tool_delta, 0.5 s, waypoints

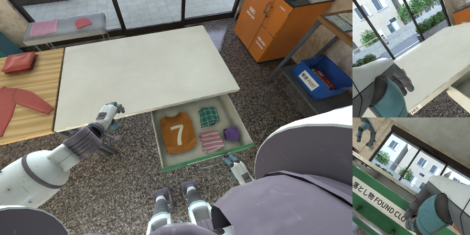R 263 767 117, -28 74 61, -32 -67 67, 0, tips 21 50 153, 31 65 154, 6 63 154. L -282 621 298, 6 96 28, 7 28 -96, 56, tips 21 -20 153, 30 -96 155, 6 -97 154. Base. Head -15 64. Camera 1512, 0 90 44, 100 0 0

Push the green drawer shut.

R497513512500501501500t501502499i500498499m500500500 L500500500500500500501t500500500i500499500m500500499 B500500500 E501500
